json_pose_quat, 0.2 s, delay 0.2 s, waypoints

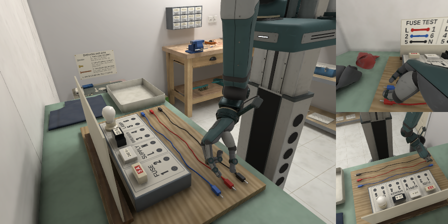R 419 291 80, 9 67 -73, 99 -13 0, 14, tips 15 27 124, 15 67 126, 6 44 74. Camera 697 591 461, -34 -81 -47, -91 41 -5
{"arm": {"position": [0.419, 0.291, 0.080], "rotation": [0.240, -0.700, -0.614, -0.275], "gripper": 0.014, "thumb": [0.015, 0.027, 0.124], "index": [0.015, 0.067, 0.126], "middle": [0.006, 0.044, 0.074]}}

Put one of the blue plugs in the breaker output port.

{"arm": {"position": [0.423, 0.291, 0.076], "rotation": [0.239, -0.700, -0.614, -0.274], "gripper": 0.013}}
